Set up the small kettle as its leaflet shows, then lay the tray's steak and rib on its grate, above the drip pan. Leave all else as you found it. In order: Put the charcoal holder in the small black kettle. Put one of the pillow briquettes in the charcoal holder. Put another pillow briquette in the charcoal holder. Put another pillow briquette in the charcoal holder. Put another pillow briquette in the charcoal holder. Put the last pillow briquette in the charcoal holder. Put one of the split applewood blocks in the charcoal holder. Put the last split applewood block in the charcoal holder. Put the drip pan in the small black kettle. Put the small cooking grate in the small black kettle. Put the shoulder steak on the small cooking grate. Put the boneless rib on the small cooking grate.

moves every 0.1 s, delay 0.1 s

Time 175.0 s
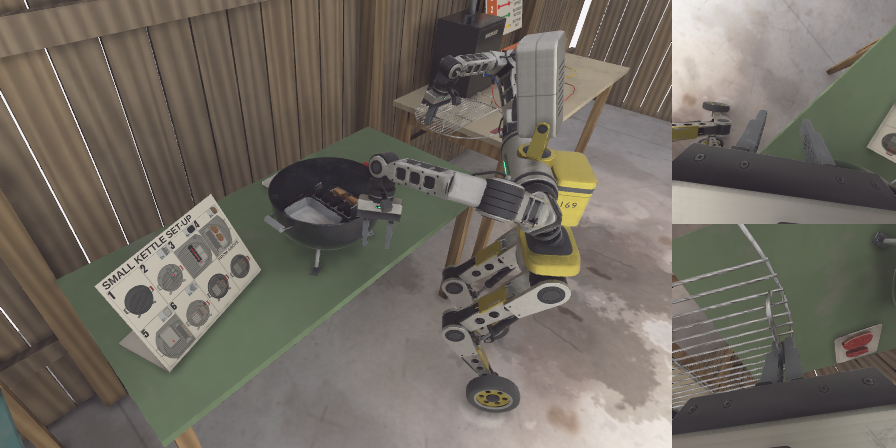C539 R582683618481598510428493431005e653640649 L528694460495595470401500516048e588635434

hold
hold
B500500501
B502500505
R501498500502500498500 B505500514
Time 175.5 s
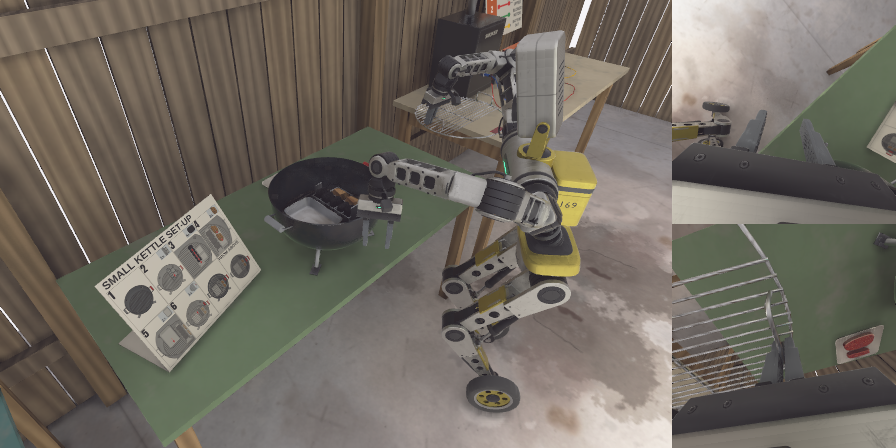C539 R581684617481598511428494431005e652640649 L528694460495595470401500516048e588635433

R500499500 B508500525
R499499499 L500501499 B511500535
B513501544
L500500499 B516501552
B519501559
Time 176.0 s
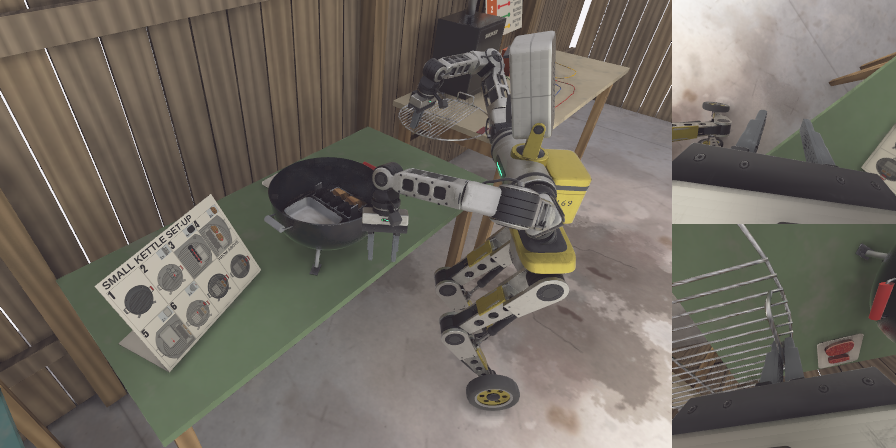C539 R562684606480598508439494421005e628639647 L533694443499595469400500501048e596635425

L500500499 B521501565
R500499500 B522501571
B523502575
L501500499 B524502578
B525502579
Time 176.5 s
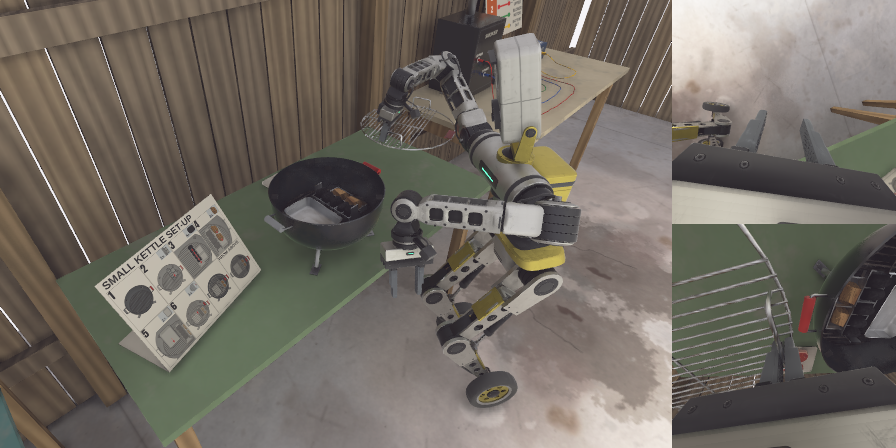C539 R532684578479598503462495407005e584639636 L548694413508595470403500474048e614635413

B525502580
B524502578
B523502575
B522501571
R501498501502500499500 L500500500 B520501566
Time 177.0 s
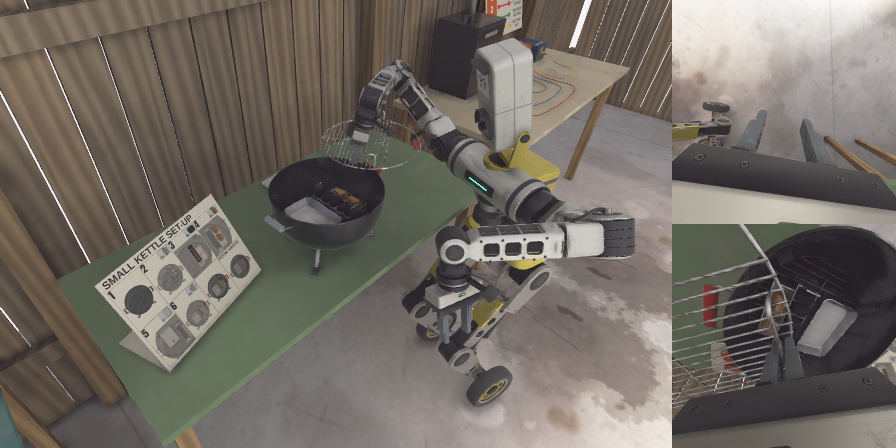C539 R510684540479598497491495401005e543639610 L573694387516595474415500448048e636635406

B518501560
B516501553
L500500500 B514501544
B511500535
B508500526
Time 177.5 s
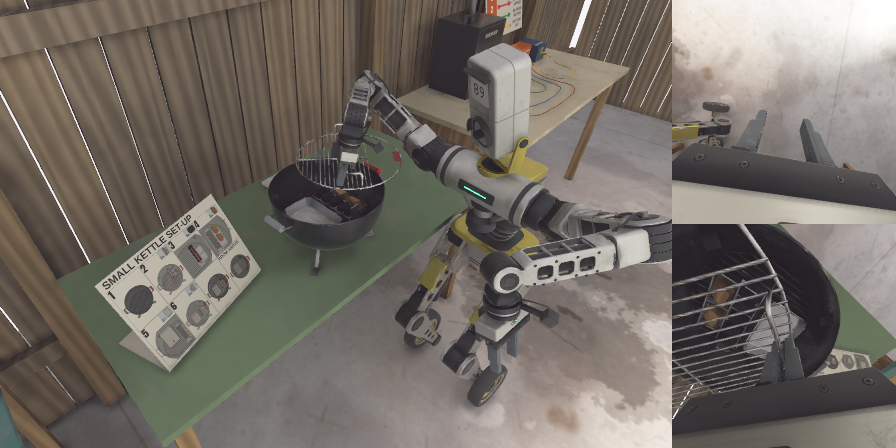C539 R501683513481598493510495401005e521639588 L592694374521595477426500432048e650635405

R500499502 L499499501 B505500516
R500499503
hold
L500500501
R501499500
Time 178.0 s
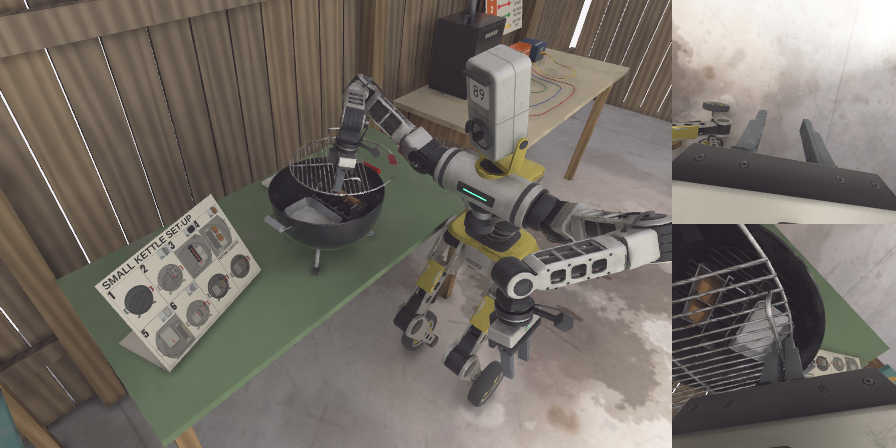C539 R501683510481598492512494401005e518640585 L595694373521595478428500430048e652635405

R501499500503501501500
hold
hold
R501499499502499500500
R504501496502494500500
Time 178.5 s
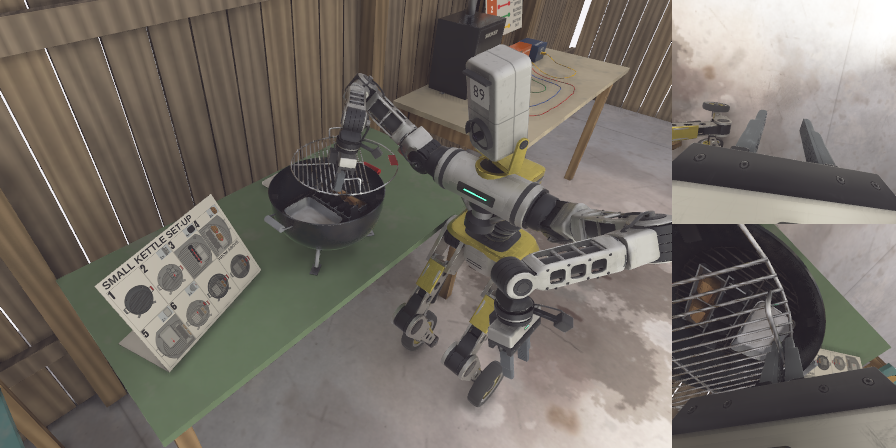C539 R501684509480598492512495401005e518639585 L595694373521595478428500430048e652635405

R508503493503488500500
R511505492503484500500
R512505491502483500500
R511506492502483500500
R511505493502483500500
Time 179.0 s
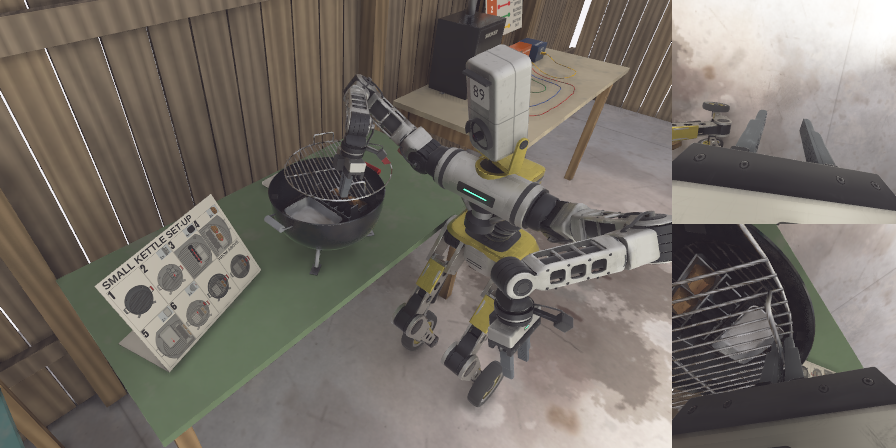C539 R506687505483598487540495408005e517640584 L595694373521595478428500430048e652635405

R511505494502483501500
R511505495502483501500
R510505496503484501500
R509505496502486501500
R507503498502489501500
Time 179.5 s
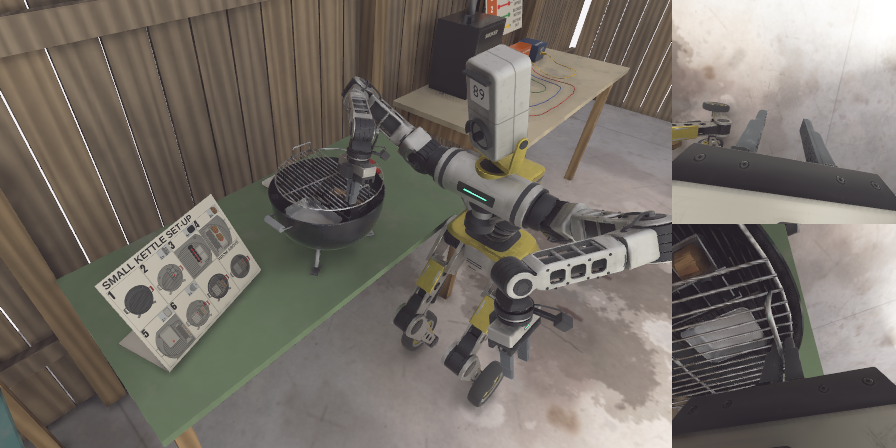C539 R512690502488598483566495425005e515642583 L595694373521595478428500430048e652635405

R504501499502493502500
hold
hold
hold
hold
R500498501501499502500
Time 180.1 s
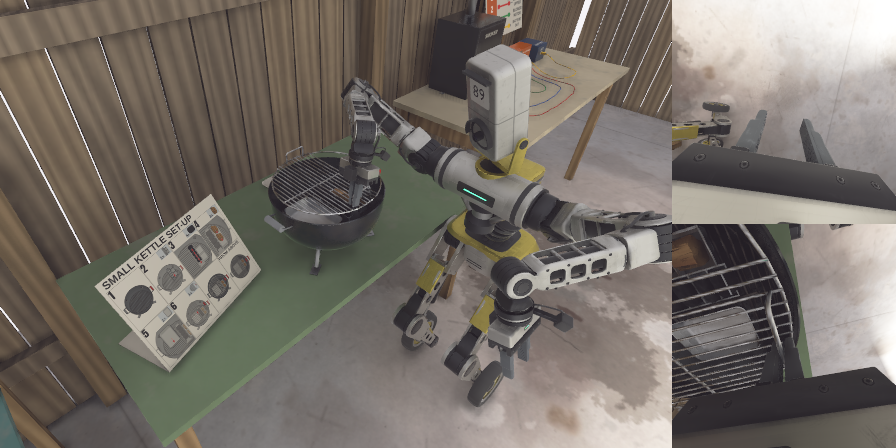C539 R513691501489598482571495430005e515642583 L595694373521595478428500430048e652635405

R500503501
R501512500501499501500
R501518499
R500520500
R500519501
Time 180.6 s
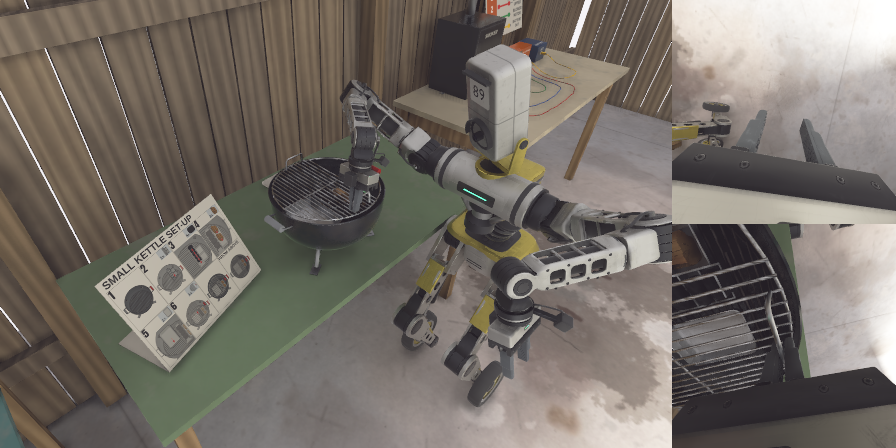C539 R513698501490598481572494431005e513645583 L595694373521595478428500430048e652635405

R500518501
R500514500
R500508500
R500504501
hold
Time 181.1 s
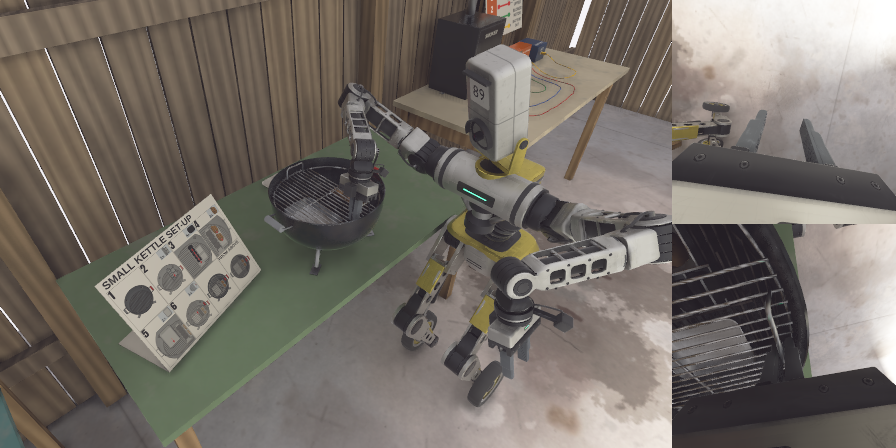C539 R513705501490598481572494431005e512646583 L595694373521595478428500430048e652635405

hold
hold
R500498501501500502500
R500499500499500500511
hold
hold
